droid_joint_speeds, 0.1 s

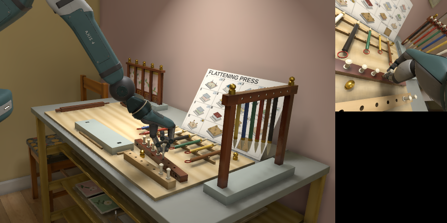R joints -8 42 107 -12 0, 652 95 71, 9 1 -100, 99 14 9, 0, tips 15 38 124, 16 56 126, 6 45 62. Torso joints 623. Base. Camera 654 -841 462, 1 96 -28, 100 1 5

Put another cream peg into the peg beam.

[0.00, 0.07, -0.02, -0.04, 0.00, 1.00, 0.000, 0.000, 0.000, 0.000, 0.000, 0.000, 0.000, 0.000, 0.000, 0.000, 0.000, 0.000, 0.00]
